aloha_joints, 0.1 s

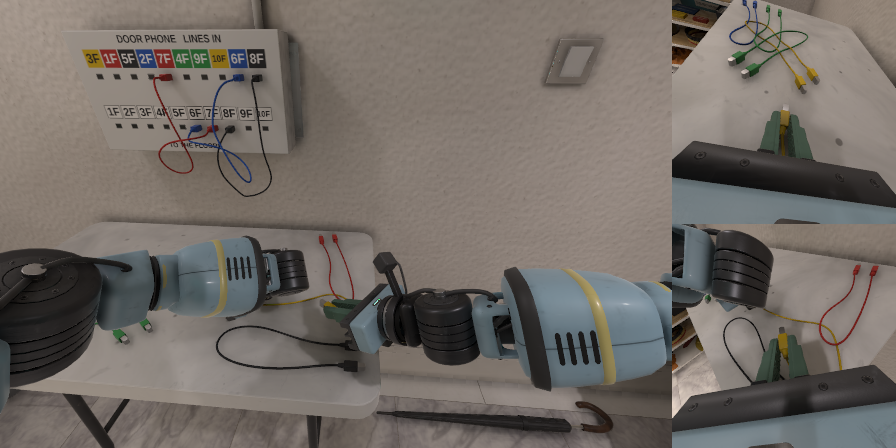R joints 129 30 -114 107 20 -22 -101, 596 17 814, 53 70 -47, 79 -61 -2, 12. L joints 124 12 -117 64 57 -106 -45, 655 279 766, 16 85 -51, 99 -17 3, 12. Torso joints 281. Base. Head 2 31. Camera 243 3 1205, 86 3 -51, 3 -100 0
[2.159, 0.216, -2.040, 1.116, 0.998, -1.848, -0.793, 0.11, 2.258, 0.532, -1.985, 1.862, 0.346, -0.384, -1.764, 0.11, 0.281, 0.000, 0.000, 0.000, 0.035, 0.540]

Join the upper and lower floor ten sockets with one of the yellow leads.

[2.266, 0.334, -2.035, 1.380, 1.000, -1.829, -0.697, 0.00, 2.261, 0.535, -1.957, 1.888, 0.400, -0.431, -1.710, 0.00, 0.282, 0.000, 0.000, 0.000, 0.035, 0.540]
